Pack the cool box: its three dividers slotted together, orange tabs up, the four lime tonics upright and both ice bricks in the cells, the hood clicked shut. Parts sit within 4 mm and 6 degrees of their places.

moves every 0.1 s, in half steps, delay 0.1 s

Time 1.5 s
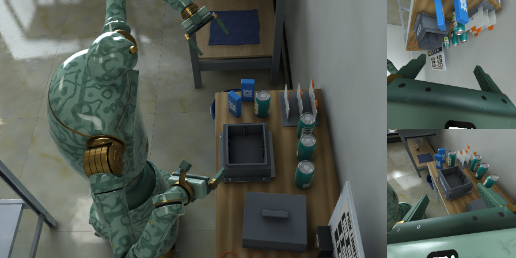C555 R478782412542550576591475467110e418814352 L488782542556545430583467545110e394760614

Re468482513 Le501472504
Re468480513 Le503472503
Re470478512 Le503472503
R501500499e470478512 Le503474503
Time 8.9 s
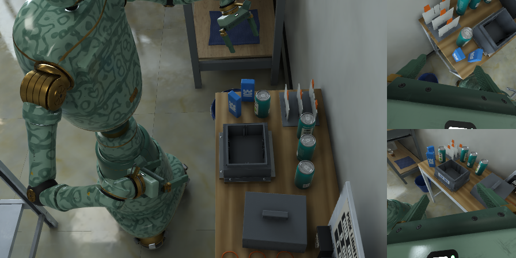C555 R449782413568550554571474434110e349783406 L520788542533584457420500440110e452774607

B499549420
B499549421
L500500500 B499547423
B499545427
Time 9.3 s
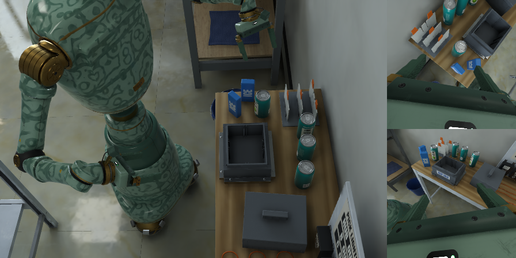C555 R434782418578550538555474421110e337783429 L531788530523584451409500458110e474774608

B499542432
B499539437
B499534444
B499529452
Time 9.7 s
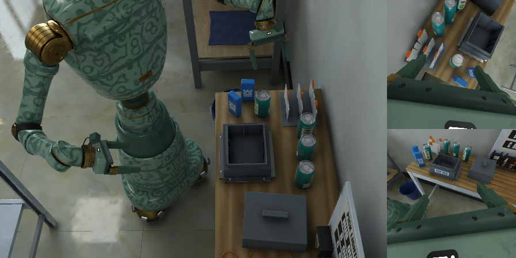C555 R422782426584550522538474411110e328783457 L539788515513584447403500477110e500774603

B499524461
B499518470
B499512480
B499506491
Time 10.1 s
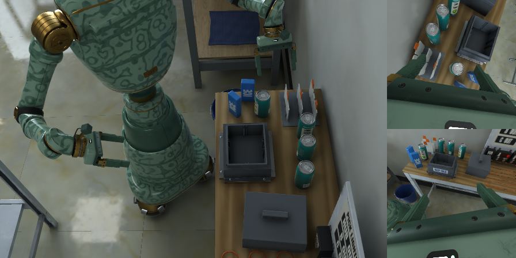C555 R415782431586550512528474408110e325783474 L542788507507584446401500488110e514774598

hold
hold
hold
hold
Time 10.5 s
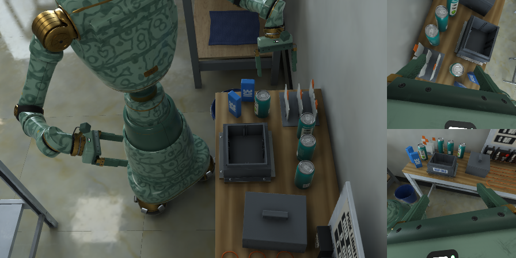C555 R415782431586550512527474407110e325783476 L542788506507584446401500489110e516774597

hold
hold
L510510505
L522522509499502499500
L539538516497506497500
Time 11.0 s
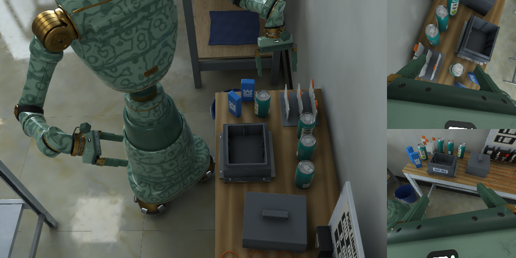C555 R415782431586550512527474407110e325783476 L543789507507584446401501489110e516774598

L552552520499506496460
L563558523499506496460e480520496
L566564526499508496460e481520491
L566566526497508494460
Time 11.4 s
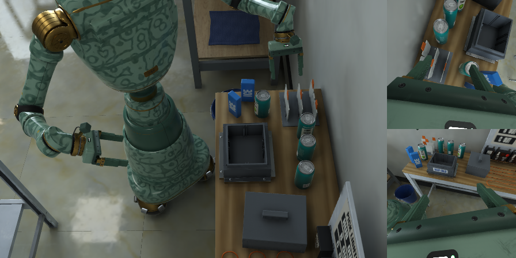C555 R415782431586550512527474407110e325783476 L554799511506583444400503493071e512778598

L567564525499506493465
L564560525499506493500
L559556522497506494500
L546542517499504496500
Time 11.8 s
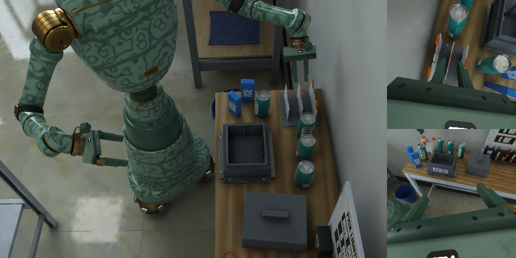C555 R415782431586550512527474407110e325783476 L569815517505582443400507500026e511780594

L529526511
L514512506500500497500
hold
hold
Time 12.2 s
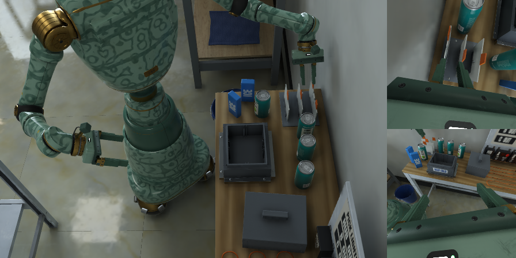C555 R415782431586550512527474407110e325783476 L575820519506581442400508502026e512780592

hold
L510510488
L518520475499500499500
L515536467
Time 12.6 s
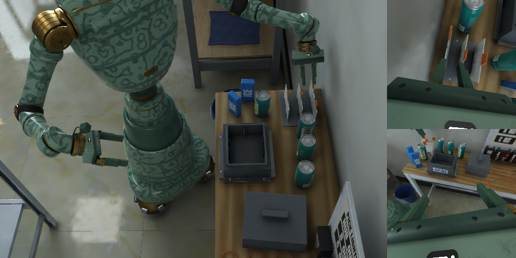C555 R415782431586550512527474407110e325783476 L576821518506581442400509502026e512780590

L511548462
L507538469
L502524479
L500512492
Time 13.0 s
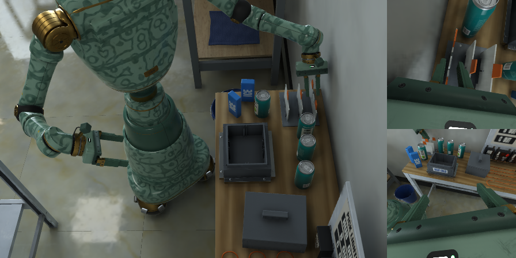C555 R415782431586550512527475407110e325783476 L578829511506581442400509502026e513780581

L500504497
hold
L500500500
L500500500500500500474
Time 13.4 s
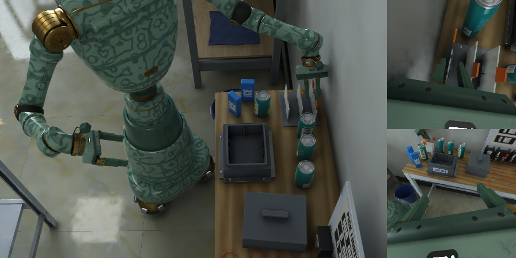C555 R415782431586550512527474407110e325783476 L579831510507581442400509502026e513780579

hold
hold
hold
hold
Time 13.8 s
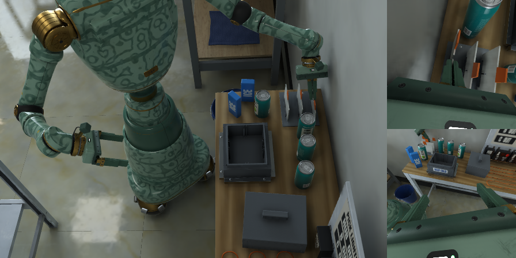C555 R415782431586550512527474407110e325783476 L579831510506581442400509502002e513780579

hold
L499482501
L497464500
L493438501e501498516
L487430504
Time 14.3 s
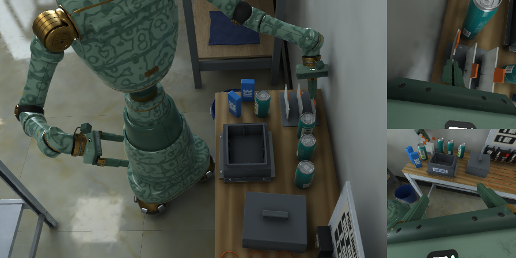C555 R415782431586550512528475407110e325783476 L579828509506581442400508502002e514779580

L482418498
L475410491
L458412479
L443420465
